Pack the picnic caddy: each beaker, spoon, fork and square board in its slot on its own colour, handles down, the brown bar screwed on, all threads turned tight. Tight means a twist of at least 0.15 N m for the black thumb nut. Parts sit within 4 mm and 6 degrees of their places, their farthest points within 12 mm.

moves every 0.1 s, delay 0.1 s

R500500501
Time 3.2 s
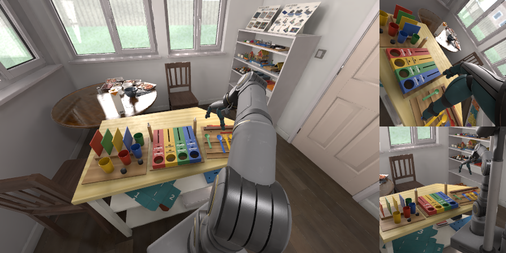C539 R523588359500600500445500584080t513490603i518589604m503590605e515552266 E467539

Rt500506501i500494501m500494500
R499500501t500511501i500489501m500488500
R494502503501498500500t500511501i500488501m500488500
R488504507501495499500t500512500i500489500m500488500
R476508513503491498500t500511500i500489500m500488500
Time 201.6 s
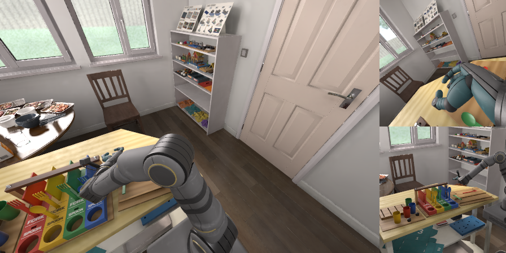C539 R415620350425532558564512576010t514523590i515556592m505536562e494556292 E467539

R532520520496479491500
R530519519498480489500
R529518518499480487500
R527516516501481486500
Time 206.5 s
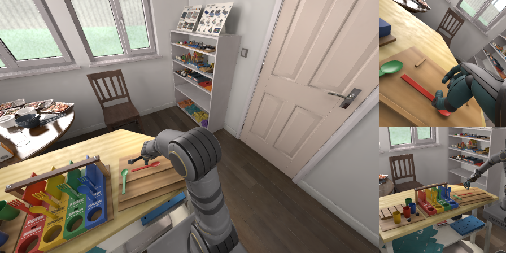C539 R442650359484599494466500594010t514523590i515556592m505536562e503554294 E467539

R499530500500502495500
R499529500
R500523501500501498500
R500516501
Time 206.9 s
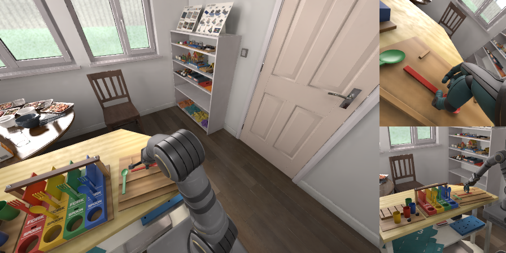C539 R442660359489599494468502595010t514523590i515556592m505536562e493558295 E467539

R500512501
R501508501
R500505500
hold
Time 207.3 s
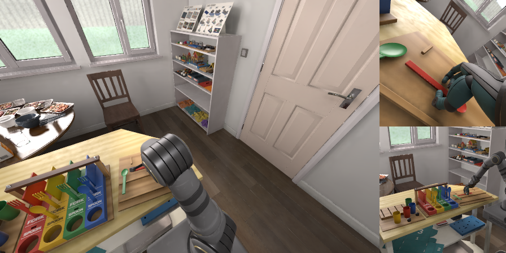C539 R442663359489599494468502595010t514523590i515556592m505536562e489559294 E467539

R500501500
hold
Ri499500499
hold
hold
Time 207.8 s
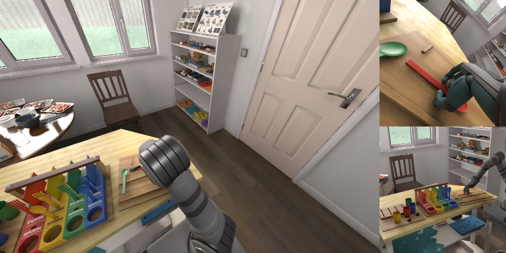C539 R442664359489599494468502595010t514523590i514556591m505536562e488560294 E467539

Rt501505500i501495500
hold
hold
Rt500502500i500495500
Ri500495500
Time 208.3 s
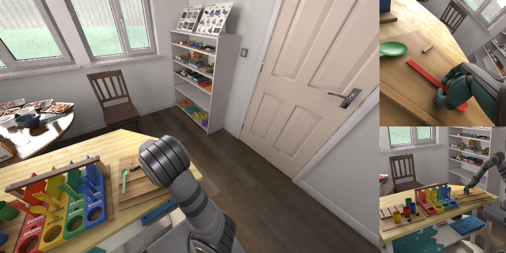C539 R442664359489599494468502595004t515527590i515552591m505536562e488560294 E467539

Rt500497500i500499500
Rt500500499i500498499m500500499
Rt500501498i500498498m500500497
Rt500504498i500497498
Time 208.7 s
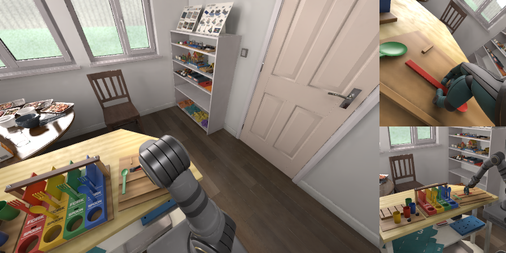C539 R442664359489599494468502595004t515526590i515550592m505536562e488560294 E467539

Rt500504499m500500497
Rm500500497
Ri500497499
Rm500500497
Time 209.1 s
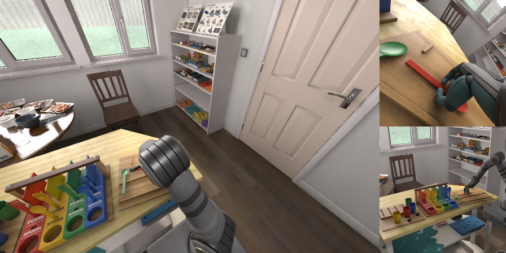C539 R442664359489599494468502595003t515527590i515550591m505537558e488560294 E467539

Ri501496499
Rm500500498 E502501
E519507
E548517
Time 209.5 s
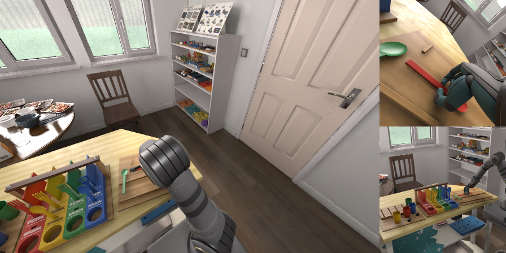C539 R442664359489599494468502595003t515527590i515549592m505537555e488560294 E467539

E582529
E605538
E608539
E590533
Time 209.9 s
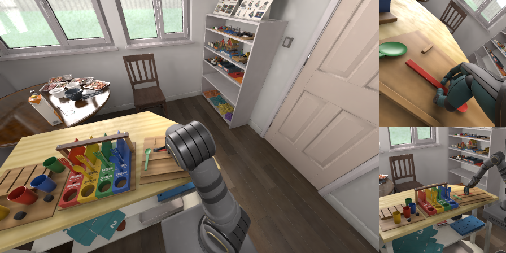C544 R471665370488599497488502599003t515527590i516549592m505536555e502561296 E482545

E557521
hold
hold
hold
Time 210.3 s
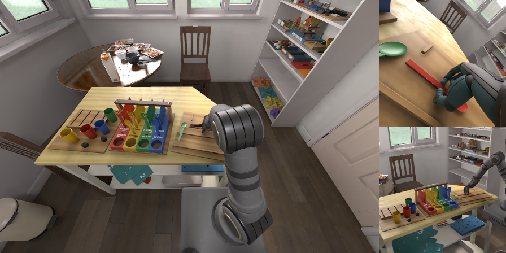C551 R520657375487599501524502597003t515527590i516549592m505536555e523554295 E499551

hold
hold
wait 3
R501498500
R501495500
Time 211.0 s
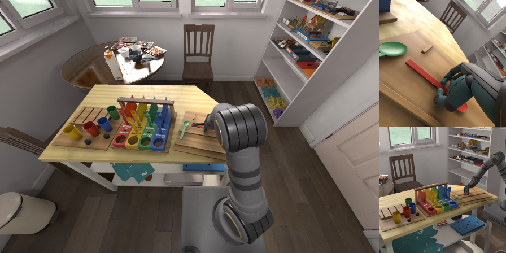C552 R525660371488599502526502596003t515527590i516549592m505536555e527556291 E500552

R501492500
R501489501
R501487501
R500483501t501504499i500496498m500501499
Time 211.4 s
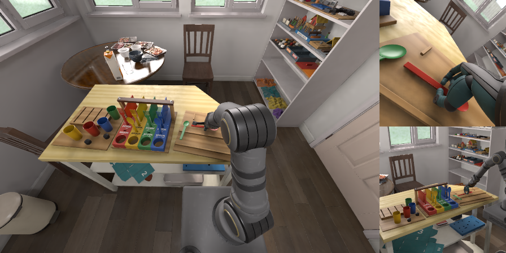C552 R525657371488599502526502596003t515527590i516549592m505536555e531555289 E500552

R496477501501498498500
R490469502502496495500
R480463504505492491500
R472460506507489488500
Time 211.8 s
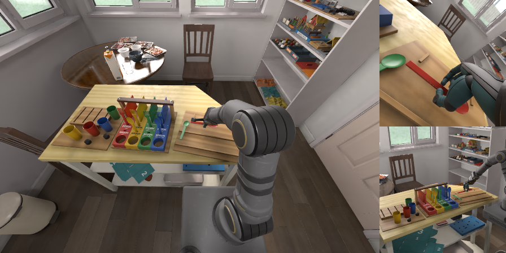C552 R522648372492600504522498597003t515527591i515549592m505537554e535552285 E500552

R465460507509486485500
R462460507510486484500
R460460507510485484500
R460461506510485484500
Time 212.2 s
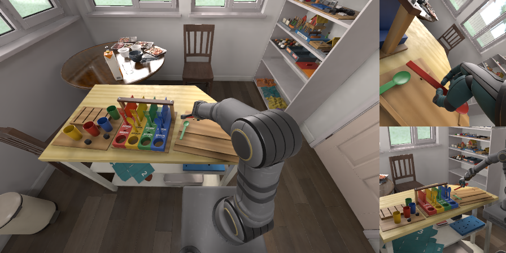C552 R512636374507599513507487599003t515527591i515549592m505537554e533551281 E500552

R459461505510485484500
R458461504510485484500
R457461503510485484500
R457463502510485484500
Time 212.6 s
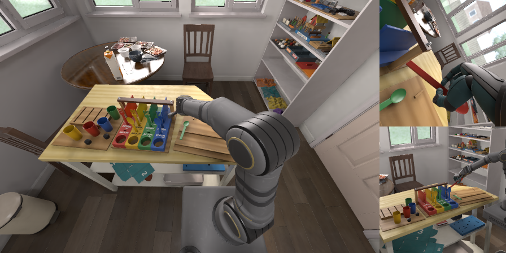C552 R497621377523593528484475595003t515527591i515549592m505537554e530550278 E500552

R456465501510485484500
R455468500510485484500
R454471499510485483500
R454474498510485483500
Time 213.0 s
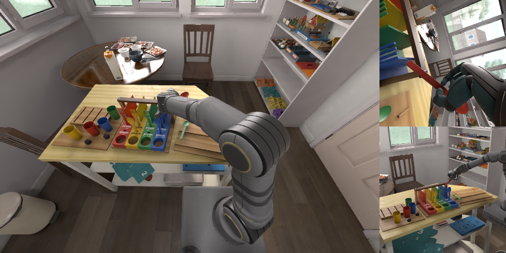C552 R482610377534583543462470588003t515527591i515549592m505537554e526551278 E500552

R454476496510485484500
R454477495510485484500
R453477494511485484500
R452478493511485484500
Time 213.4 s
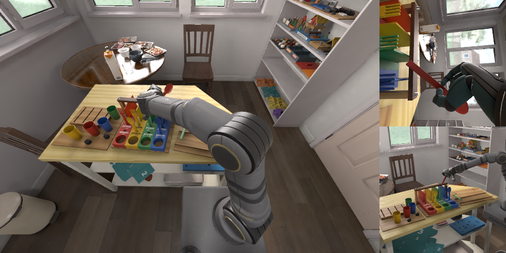C552 R466601376541570559442470576003t515527591i515549592m505537554e521553280 E500552

R452481491510485484500e485509508
R452485490510485484500
R452489489510485484500
R452491488510485484500
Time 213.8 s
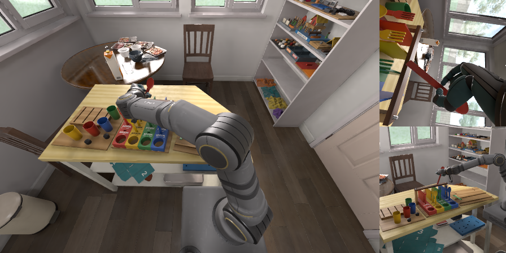C552 R449595374541554573425475561003t515527591i515549592m505537554e516556283 E500552

R451493486510485484500
R452496485510485484500
R452501483510485484500
R452506482510485484500
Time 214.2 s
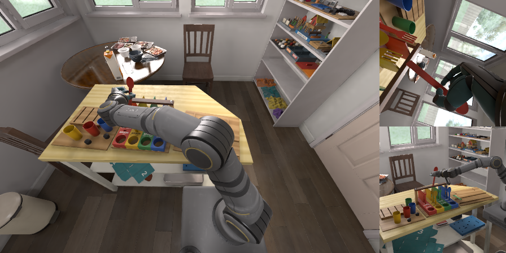C552 R434593370537540584413483546003t515527591i515549592m505537554e510559284 E500552

R453513481510485484500
R454519481510485484500
R462521483508487487500
R471518487507490490500
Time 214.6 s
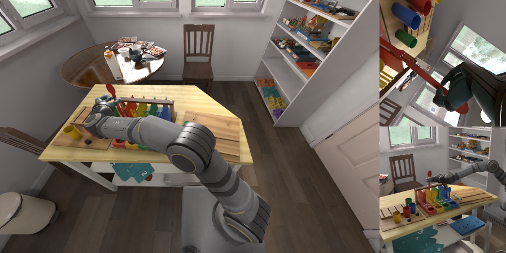C552 R416598363527522594404498528003t515527591i515549592m505537554e501567284 E500552

R483511492504494494500
hold
R498501499
R501500500500499500500
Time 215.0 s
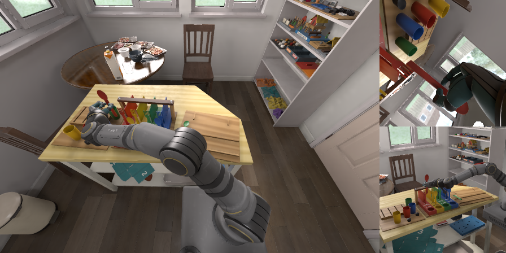C552 R412601361523517596403502523003t515527591i515549592m505537554e498569284 E500552

hold
hold
hold
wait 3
R502499501
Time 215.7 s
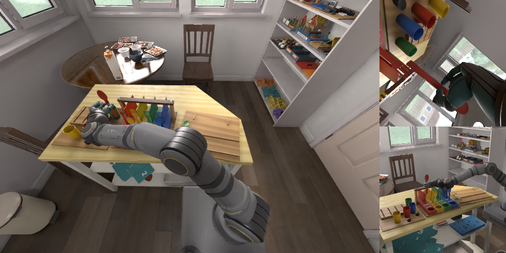C552 R412601361522517596402502522003t515527591i515549592m505537554e498569284 E500552

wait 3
R501505500500501500500
R501514500499502500500
R500529500497504499500
R500542500496505499500
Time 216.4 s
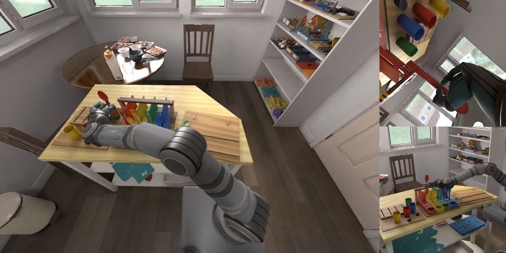C552 R412604361523518596403503523003t515527591i515549592m505537554e497570285 E500552

R500551500496505498500
R501553500
R501547500498502499500
R501537500
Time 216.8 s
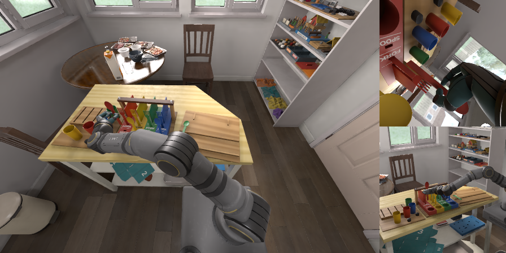C552 R412620361529521594404505528003t515527591i515549592m505537554e492578286 E500552

R501524500
R501514500
R501508500
R501504501
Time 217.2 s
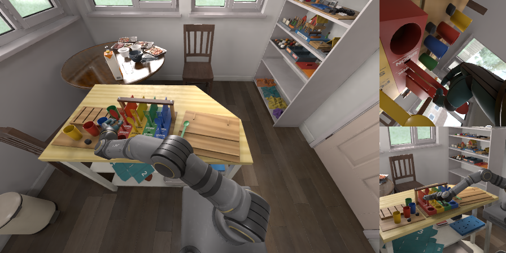C552 R412628361529521593404506529003t515527591i515549592m505537554e490580287 E500552

hold
hold
hold
R501498500
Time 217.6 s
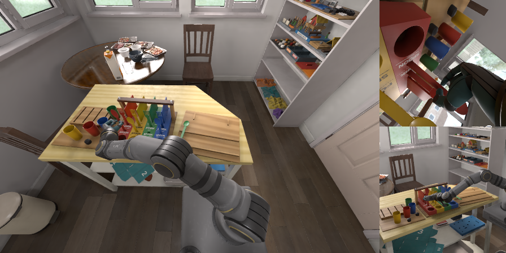C552 R412630361529522593404506529003t515527591i515549592m505537554e490581287 E500552

R501496500
R501493500
R501491500
R501491500
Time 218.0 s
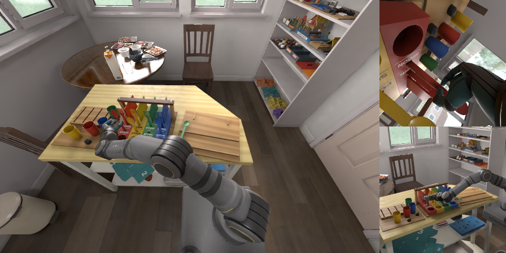C552 R412629361529522593404506529003t515527591i515549592m505537554e490580287 E500552

R501493501
R501495501
hold
hold
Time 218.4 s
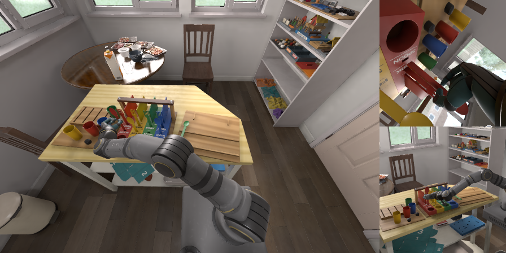C552 R412626361529522593404506529003t515527591i515549592m505537554e491579286 E500552

hold
hold
hold
R501500500500498500500
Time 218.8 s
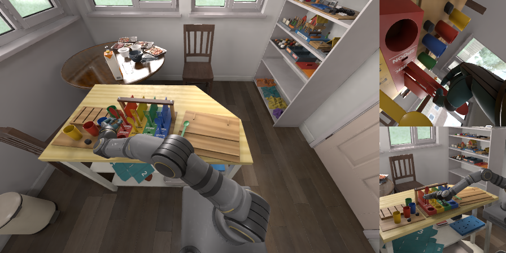C552 R412626361529522593404506529003t515527591i515549592m505537554e491579286 E500552

R502500499500496500500
R502501499500493500500
R502502499500491500500
R502504499500491500500
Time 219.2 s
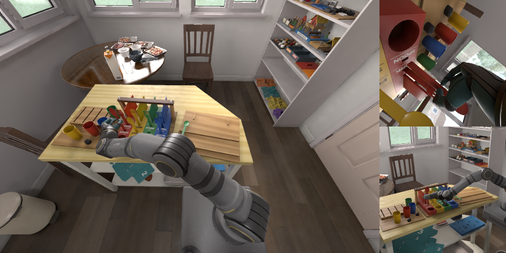C552 R412627360523521595403506522003t515527591i515549592m505537554e493577286 E500552

R502506500500493500500
R502507500500496500500
R501507501
R501505501
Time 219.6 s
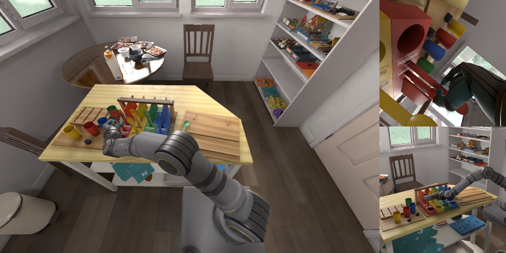C552 R412629360517521596401506516003t515527591i515549592m505537554e494576287 E500552

R501503501
hold
R501501500t500505498
hold
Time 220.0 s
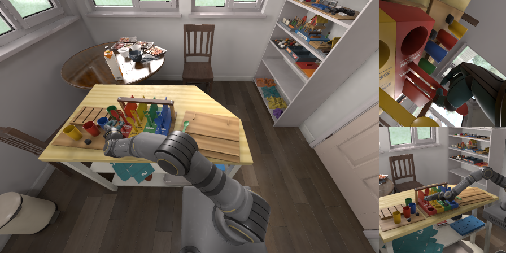C552 R412630360517521596401506516003t515527591i515549592m505537554e493576287 E500552

hold
R501498500
R501496500
R501493501
R501491501
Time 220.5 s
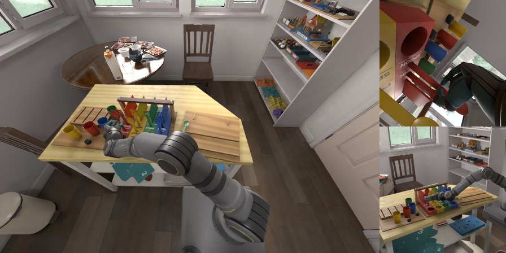C552 R412629360517521596401506516003t515527591i515549592m505537554e494576287 E500552

R501491501
R501492500
hold
hold
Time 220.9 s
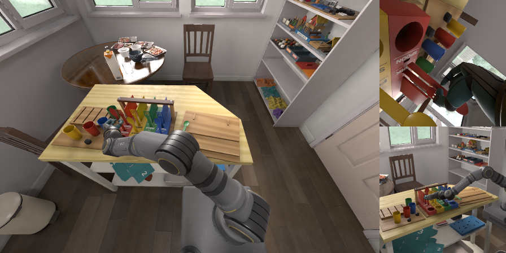C552 R412627360517521596401506516003t515527591i515549592m505537554e494575287 E500552

hold
hold
R501501500501499501500
R501502500502497501500
R501505501503496502500
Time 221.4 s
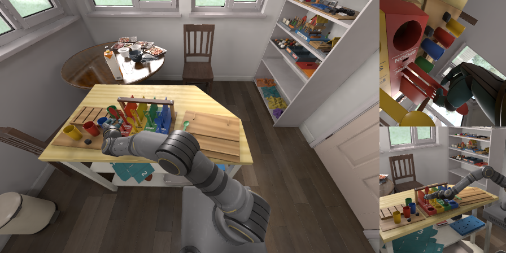C552 R412627360516521596401506515003t515527591i515549592m505537554e494575287 E500552

R501507501503496502500
R501508501
R501508500
R501506500
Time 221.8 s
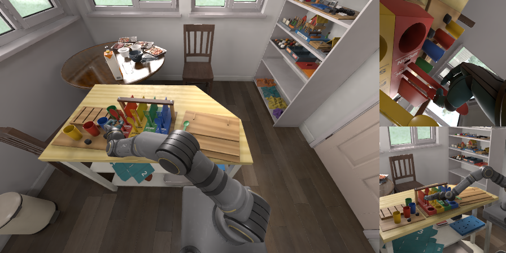C552 R412629360512518598401504512003t515527591i515549592m505537554e494575287 E500552

R501504500
R500502500
hold
hold
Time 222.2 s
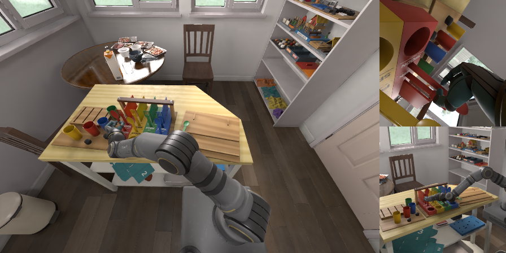C552 R412631360512518598401503512003t515527591i515549592m505537554e494576287 E500552

hold
R501501500
R501504501
R501509501
R501512501
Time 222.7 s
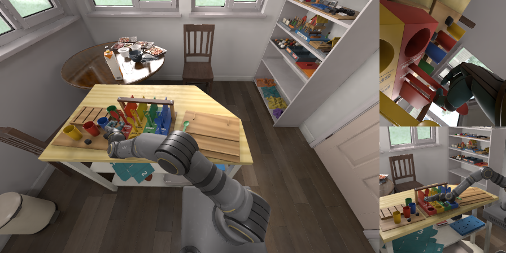C552 R411632360512518598401503512003t515527591i515549592m505537554e493577288 E500552

R501515500
R501515500
R501512500
R501508500
